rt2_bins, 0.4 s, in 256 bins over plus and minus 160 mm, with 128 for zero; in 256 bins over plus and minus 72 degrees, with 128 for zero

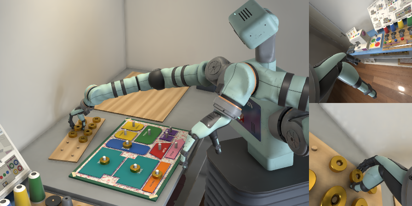R 596 -599 20, 1 0 -100, 76 -65 0, 36, tips 12 13 104, 21 61 106, 5 61 105. L 410 291 394, 0 0 -100, -98 -18 0, 81, tips 13 10 103, 18 -89 104, 3 -90 105. Base. Camera 744 933 885, -29 -85 -44, -95 32 0

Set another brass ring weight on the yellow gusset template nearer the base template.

0 128 128 137 128 128 128 195 129 139 126 128 126 127 128 126 127 128 128 128 128 128 128 0 128 128 128 128 128 128 128 128 128 128 128 128
